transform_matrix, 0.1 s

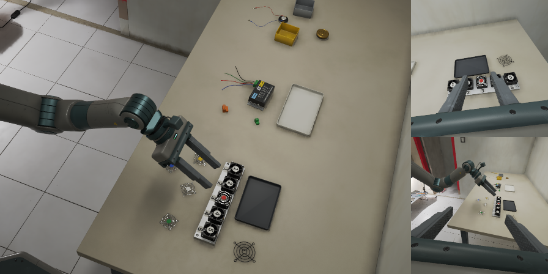R 421 -330 281, 41 84 -35, 87 -47 -11, 128. L 715 13 130, 61 -47 -64, -61 -79 0, 56. Camera 423 -638 1261, 23 55 -81, 95 -30 6
right matrix: 0.256 0.874 0.414 0.421 0.258 -0.474 0.842 -0.330 0.932 -0.109 -0.347 0.281; gripper: 0.128
left matrix: 0.504 -0.614 0.607 0.715 -0.394 -0.789 -0.471 0.013 0.768 -0.002 -0.640 0.130; gripper: 0.056

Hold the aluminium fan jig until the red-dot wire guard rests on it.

right matrix: 0.256 0.873 0.414 0.422 0.259 -0.475 0.841 -0.330 0.932 -0.108 -0.347 0.281
left matrix: 0.503 -0.620 0.602 0.706 -0.399 -0.785 -0.475 0.020 0.767 -0.001 -0.642 0.143; gripper: 0.057
